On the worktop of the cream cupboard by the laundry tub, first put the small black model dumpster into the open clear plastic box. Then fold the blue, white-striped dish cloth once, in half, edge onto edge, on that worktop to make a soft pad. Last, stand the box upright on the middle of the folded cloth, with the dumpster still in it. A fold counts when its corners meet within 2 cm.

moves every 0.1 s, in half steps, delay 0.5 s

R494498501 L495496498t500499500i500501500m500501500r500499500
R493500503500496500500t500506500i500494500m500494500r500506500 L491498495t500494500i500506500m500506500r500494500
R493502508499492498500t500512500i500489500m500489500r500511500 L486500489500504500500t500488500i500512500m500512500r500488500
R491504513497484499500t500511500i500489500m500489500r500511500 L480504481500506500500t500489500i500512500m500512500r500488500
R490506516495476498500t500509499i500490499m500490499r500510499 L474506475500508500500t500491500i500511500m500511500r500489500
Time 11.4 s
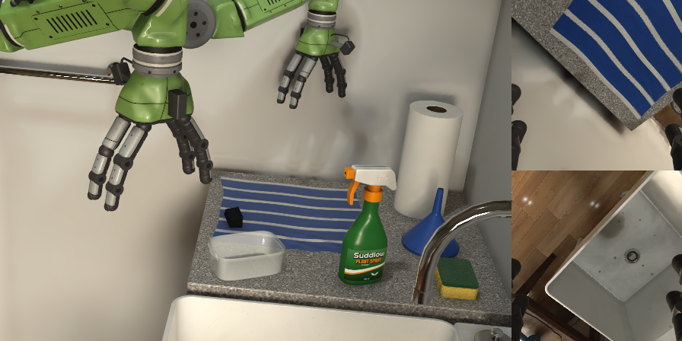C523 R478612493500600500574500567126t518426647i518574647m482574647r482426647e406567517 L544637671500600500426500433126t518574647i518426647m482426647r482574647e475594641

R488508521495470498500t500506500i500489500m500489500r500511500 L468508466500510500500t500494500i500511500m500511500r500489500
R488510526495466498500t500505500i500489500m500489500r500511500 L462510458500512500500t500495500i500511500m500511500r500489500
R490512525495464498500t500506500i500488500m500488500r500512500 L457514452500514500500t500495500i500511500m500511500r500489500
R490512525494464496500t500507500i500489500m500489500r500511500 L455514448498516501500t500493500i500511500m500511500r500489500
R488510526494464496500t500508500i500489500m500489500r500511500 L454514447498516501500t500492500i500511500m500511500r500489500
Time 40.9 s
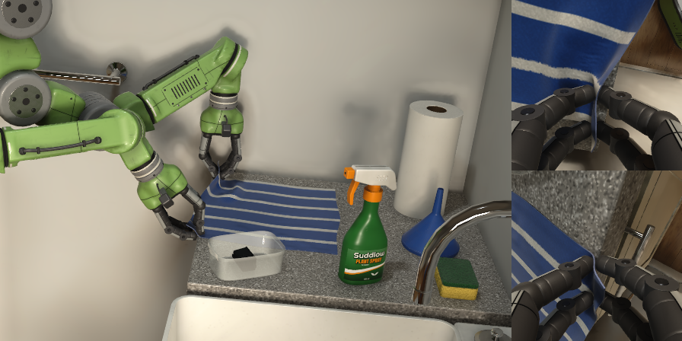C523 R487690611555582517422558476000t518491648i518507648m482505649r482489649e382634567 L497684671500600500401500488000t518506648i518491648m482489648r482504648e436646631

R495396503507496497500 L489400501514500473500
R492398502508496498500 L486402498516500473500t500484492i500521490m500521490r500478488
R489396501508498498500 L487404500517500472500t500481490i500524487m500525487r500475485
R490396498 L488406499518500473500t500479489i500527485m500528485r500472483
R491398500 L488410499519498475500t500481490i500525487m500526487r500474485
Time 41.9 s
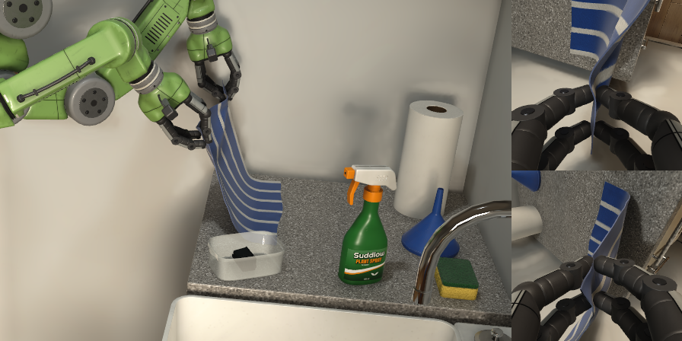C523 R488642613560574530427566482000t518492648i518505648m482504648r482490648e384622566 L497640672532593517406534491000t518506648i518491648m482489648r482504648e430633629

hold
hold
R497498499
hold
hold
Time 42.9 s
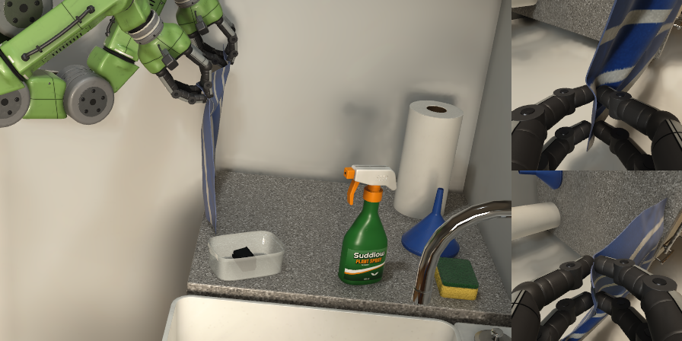C523 R487620613560574530427566482000t519492648i518505647m482504648r482490648e387611568 L496620672549582530415552497000t518506648i518491648m482489648r482504648e430632628

hold
hold
hold
hold
hold
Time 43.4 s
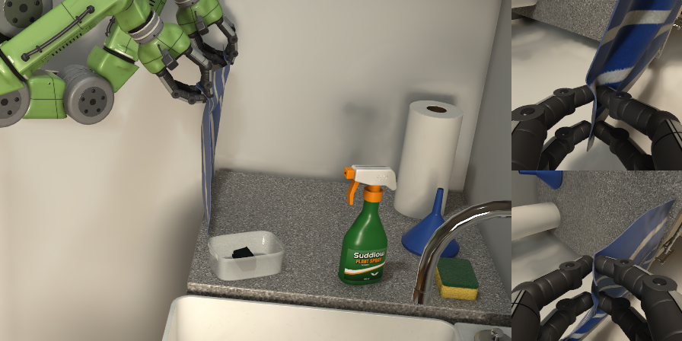C523 R487620613560574530427566482000t519491649i518505647m482504648r482490648e387611568 L496620672549582530415552497000t518506648i518491648m482489648r482504648e430632628

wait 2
R513506498499500498500 L508504498497500504500
R530514499496502497500e510500502 L523512498494500505500e515486504
R553526499494504496500 L541522498489500510500
R572536497491504495500 L554532501485502516500
R582548496488504493500 L562540499481502520500t500484492i500521490m500521490r500478488
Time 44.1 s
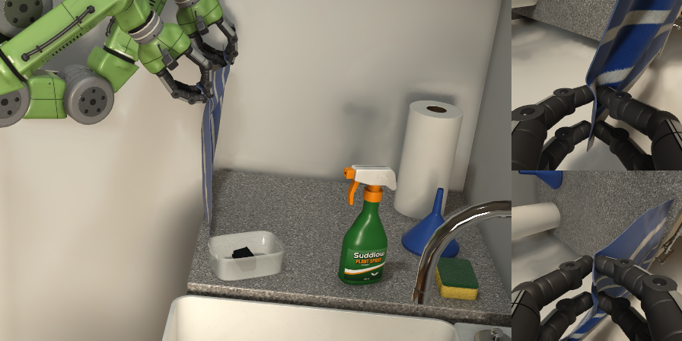C523 R487620613560574530427566482000t519491648i518505647m482504648r482490648e387611568 L496620672549582530415552497000t518506648i518491648m482489648r482504648e430632628

R585556497488506488500 L564542498480502523500t500481490i500524487m500525487r500475485
R574562498491506482500 L559544498480502523500t500479489i500527485m500528485r500472483
R560566496494506474500 L552546497482502522500t500477487i500530482m500531482r500469480
R548570494495506467500 L549556496486500522500t500475485i500533480m500534480r500466477
R539570497500504462500 L549566496492500524500t500473484i500536477m500536477r500464474
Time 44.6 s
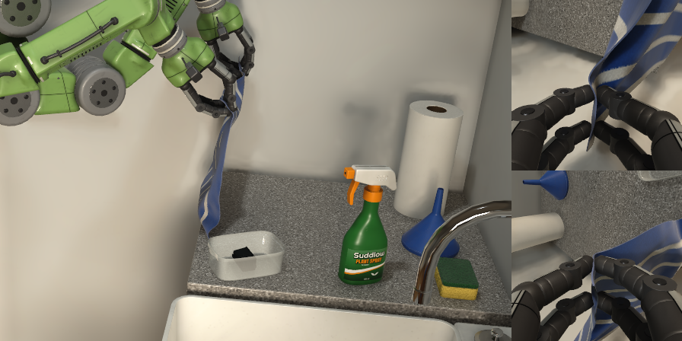C523 R498626613562574526428567480000t519491648i518505647m482504648r482490648e393608569 L504626672541588523410544493000t518506648i518491648m482489648r482504648e435628630

R530570499501504460500 L546576498492500526500
R520574499501504464500 L537580498492500524500
R495580503500502487500 L512584501494500516500
R470584503496500511500 L483584502497502508500
R452580501495500522500 L458578500t500475486i500533480m500532481r500467478
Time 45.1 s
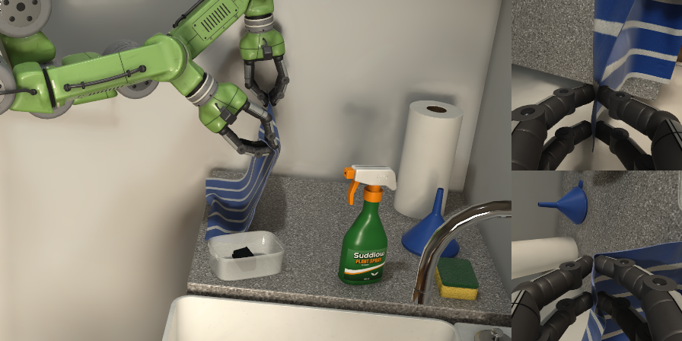C523 R520645611578561516443579478000t519491648i518505647m482504648r482490648e400611572 L522642671517598505402517488000t518506648i518491647m482490648r482504648e451620636

R443568501497500526500 L445568502t500482490i500524487m500524488r500476486
R449550500498498528500 L444556503t500485493i500519491m500519491r500481490
R462532500500496527500 L453546503
R476520501501498521500 L467534500
R483512502501498515500 L476522501
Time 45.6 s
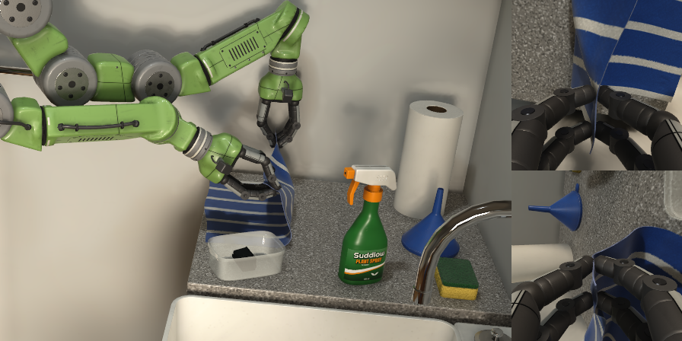C523 R521667612584552513451584478000t518492648i518505647m482504648r482490647e398622572 L526665671499600499401499488000t518506648i518491647m482490647r482503648e461624638

R489504501
R493498499501500502500 L494500501
R495498498501500502500
hold
hold
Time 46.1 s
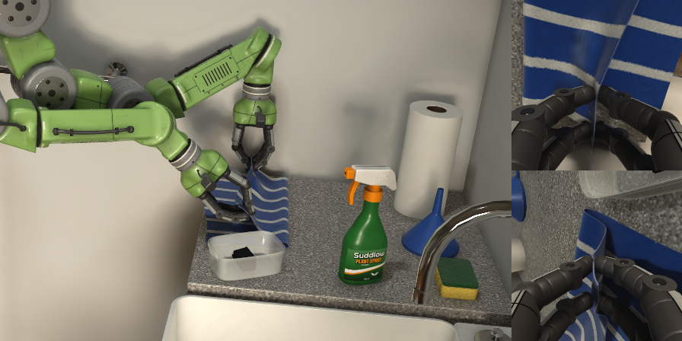C523 R511679612570570514434571476000t518492648i518505647m482504648r482490647e397623572 L514679671500600500401500488000t518506648i518491647m482490647r482503648e450638635

hold
hold
R495496498
hold
hold
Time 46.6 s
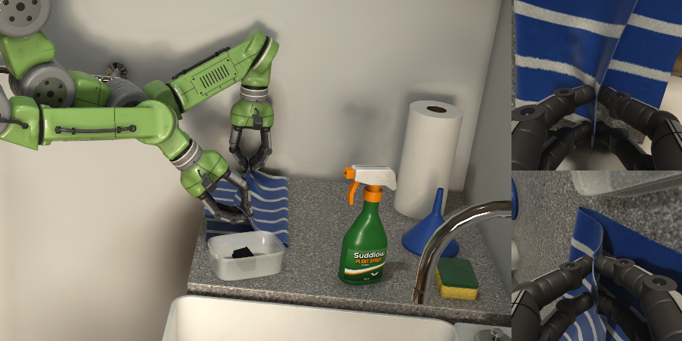C523 R510679612568572515432569476000t518491648i518505647m482504648r482490647e397621572 L513679671500600500401500488000t518506648i518491647m482490647r482503648e449640635

hold
hold
hold
hold
hold
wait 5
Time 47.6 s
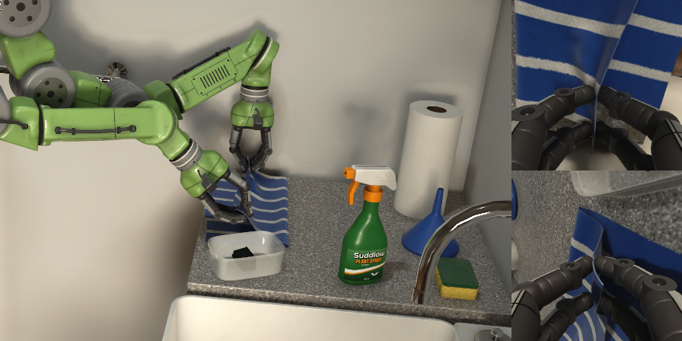C523 R510679612568572515432569476000t518491648i518505647m482504648r482490647e397621572 L513679671500600500401500488000t518506648i518491647m482490647r482504648e449639635

hold
hold
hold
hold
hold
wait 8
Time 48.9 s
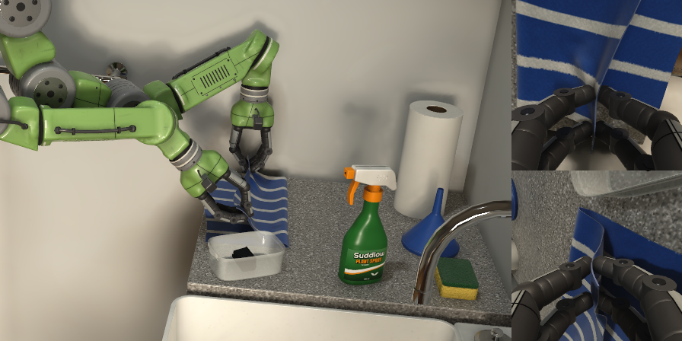C523 R510679612568572515432569476000t518491649i518504647m482504648r482490647e397621572 L513679671500600500401500488000t518506648i518491647m482490647r482504648e449639635

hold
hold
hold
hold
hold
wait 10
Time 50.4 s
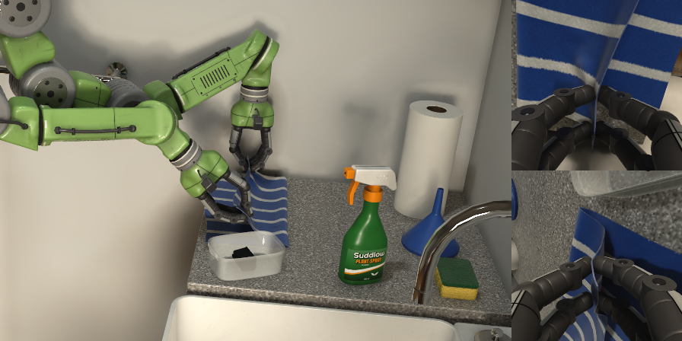C523 R510679612568572515432569476000t518491649i518504647m482504648r482490647e397621572 L513679671500600500401500488000t518506648i518491647m482490647r482504648e449639635

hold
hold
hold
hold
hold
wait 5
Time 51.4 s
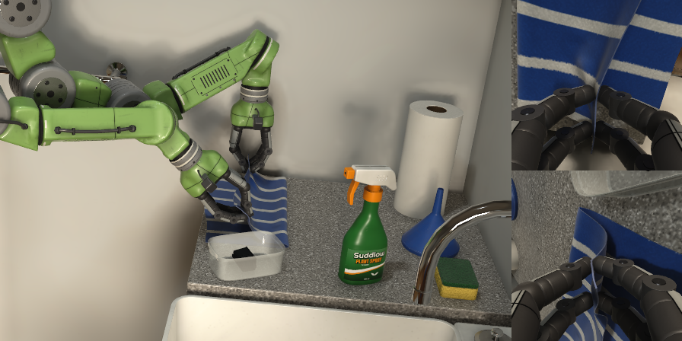C523 R510679612568572515432569476000t517491649i518504647m482504648r482490647e397621572 L513679671500600500401500488000t518506648i518491647m482490647r482504648e449639635

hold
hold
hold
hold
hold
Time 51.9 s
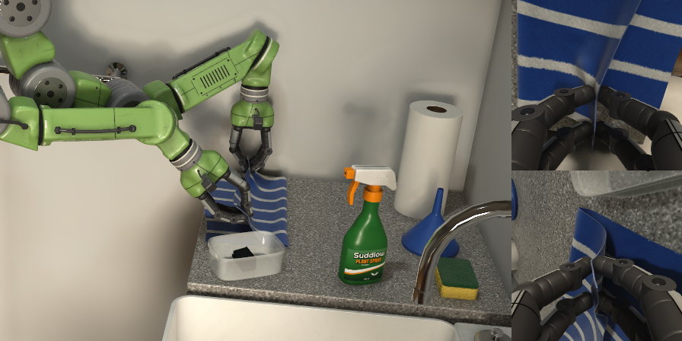C523 R510679612568572515432569476000t517491649i518504647m482504648r482490647e397621572 L513679671500600500401500488000t518506648i518491647m482490647r482504648e449639635

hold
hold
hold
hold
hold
